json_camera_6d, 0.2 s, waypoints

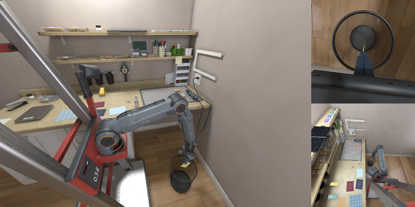R 279 550 1027, 0 86 51, -28 -49 83, 0. Camera 1351, -1 -86 -51
{"arm": {"position": [0.279, 0.550, 1.027], "rotation": [-0.961, 0.137, -0.240, -0.277, -0.488, 0.828], "gripper": 0.000}}

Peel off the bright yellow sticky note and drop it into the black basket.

{"arm": {"position": [0.279, 0.600, 1.055], "rotation": [-0.961, 0.143, -0.237, -0.277, -0.487, 0.828], "gripper": 0.000}}
